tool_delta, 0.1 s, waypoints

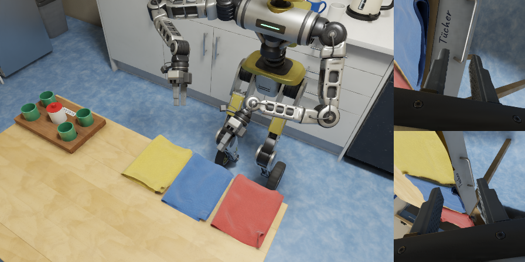R -59 781 899, 0 77 -64, 44 57 69, 44. L 103 897 765, -57 57 -59, 30 81 49, 27. Base. Camera 1691, 1 72 69, 100 -1 0

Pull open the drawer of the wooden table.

R500500500499500499500 L500514537503499501500 B500500501
